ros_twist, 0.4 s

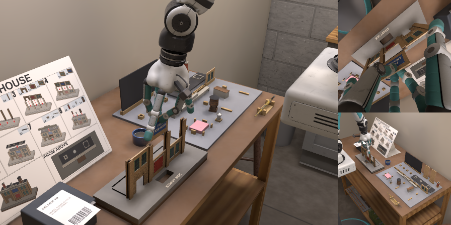R 441 244 198, 12 7 -99, 99 -2 12, 1, tips 0 -5 146, 97 -32 142, 6 8 148, -6 9 148, -94 -31 144. Base. Camera -16 952 690, 45 -74 -49, -84 -54 4

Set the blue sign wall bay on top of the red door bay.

twist: {linear: {x: 0.002, y: 0.004, z: -0.012}, angular: {x: 0.00, y: 0.00, z: 0.00}}
gripper: {position: 0.000}
thumb: {thumb_x: 0.000, thumb_y: 0.000, thumb_z: 0.000}
index: {index_x: 0.000, index_y: 0.000, index_z: 0.000}
middle: {middle_x: 0.000, middle_y: 0.000, middle_z: 0.000}
ring: {ring_x: 0.000, ring_y: 0.000, ring_z: 0.000}
little: {little_x: 0.000, little_y: 0.000, little_z: 0.000}
cmd_vel: {linear: {x: 0.000, y: 0.000}, angular: {z: 0.000}}
